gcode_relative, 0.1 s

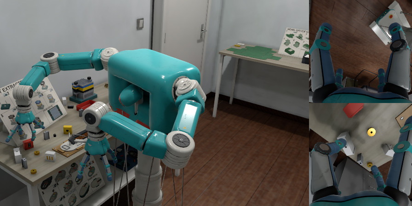R 499 -309 121, 5 2 -100, -24 97 1, 75, tips 0 -44 123, 93 0 112, 0 44 123, -96 0 109. L 440 224 217, 0 0 -100, 0 -100 0, 126, tips 0 73 123, 73 0 123, 0 -73 123, -73 0 123. Base. Camera 935 1055 912, -61 -68 -41, -75 66 4

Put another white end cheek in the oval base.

T1 G91 G1 X0.0 Y0.0 Z0.0 A0.0 B0.0 C0.0 S74.8
M100 (base) 18.9 0.0 0.0
